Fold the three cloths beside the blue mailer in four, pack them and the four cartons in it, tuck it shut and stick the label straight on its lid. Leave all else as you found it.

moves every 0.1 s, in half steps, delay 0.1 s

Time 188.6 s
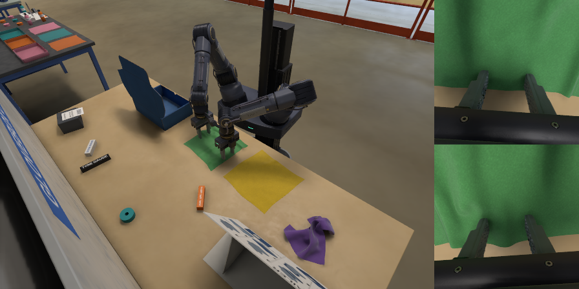C545 R470717486500600500423500436047e479609547 L501717448500600500577500564047e575633448

hold
hold
hold
R501506502500502500497 L501506502500500500497
hold
hold
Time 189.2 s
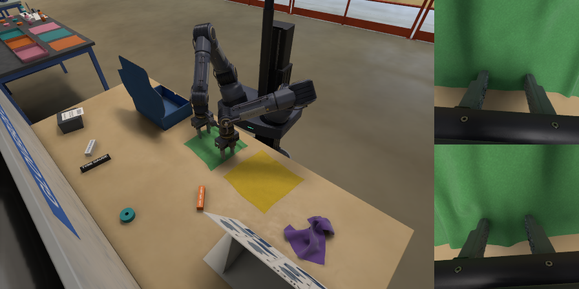C545 R470717486500600500423500437047e479609546 L501717448500600500577500564047e574633448

L501506502502500499500
R501506502500500500496 L501506502502500499496
hold
hold
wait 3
R501506502500500500496 L501504504499500498496
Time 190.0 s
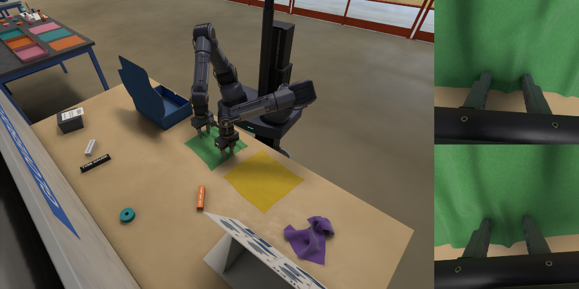C545 R470717486500600500423500437041e479609546 L500717448500600500577500564041e574633448

hold
hold
L503506501
hold
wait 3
R501506502500498500496 L503506501502500499496
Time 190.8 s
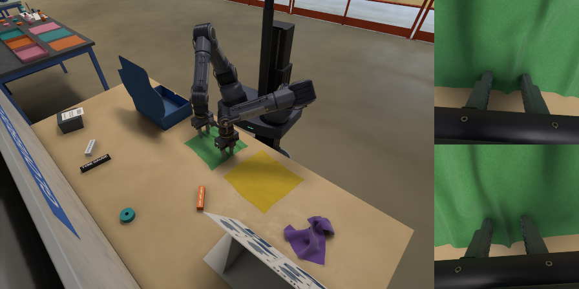C545 R470717486500600500423500437037e479609546 L500717448501600499577500564037e574633448

hold
R501506502500500500500
hold
hold
hold
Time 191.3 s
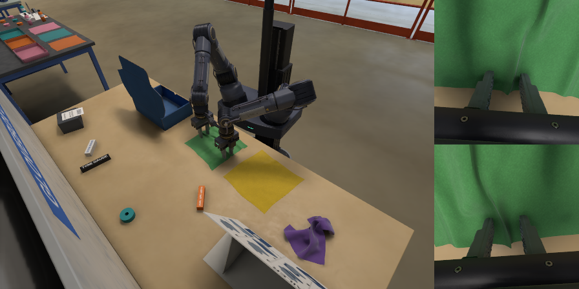C545 R470717486500600500423500436033e479609546 L500717448500600500577500564033e574633448

L501506504
hold
R501508502500500500497 L503506503500500500496
R501506502500500500497
hold
L501506502
R501506502500500500497
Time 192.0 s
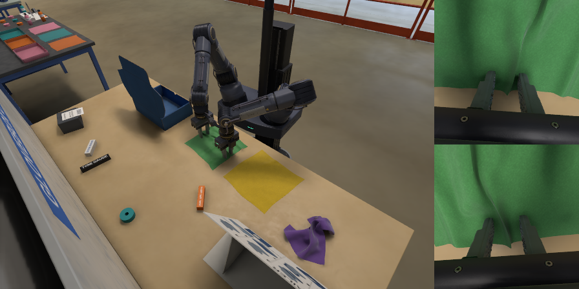C545 R470717486500600500423500436031e479609546 L500717448500600500577500564029e574633448

R501508502500500500497
hold
R501506502
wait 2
R501506502500500500497 L501506502502500499497
R501506502500500500508
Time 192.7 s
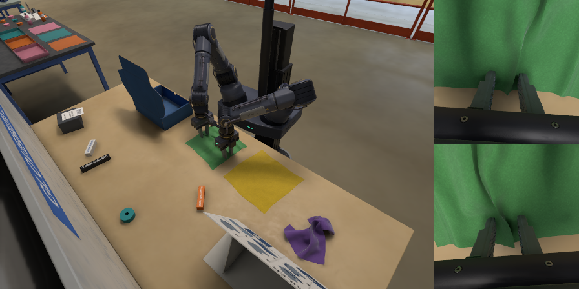C545 R470717486500600500423500436025e479609546 L500717448500600500577500564029e574633448

hold
hold
R501508502
hold
R501506502
hold
hold
hold
hold
hold
R501508502
hold
R501506502
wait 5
R501508502
hold
R501506502
hold
L503508503
hold
L503506503
R501508502
hold
R501506502
L501506502
hold
hold
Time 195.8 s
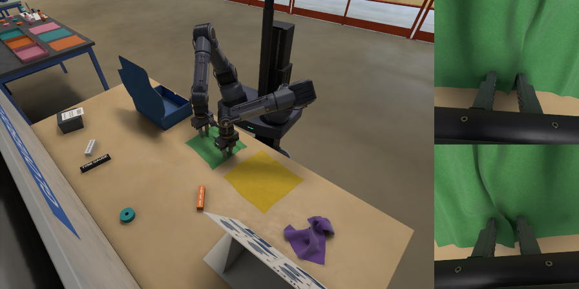C545 R470717486500600500423500436026e479609546 L500717448500600500577500564026e574633448

hold
hold
R501508502
hold
R501506502
hold
hold
hold
hold
R501508502
hold
R501506502
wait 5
R501508502
hold
R501506502500500500497 L501506504500500500496
hold
R501506502500500500497
hold
R501506502500500500497
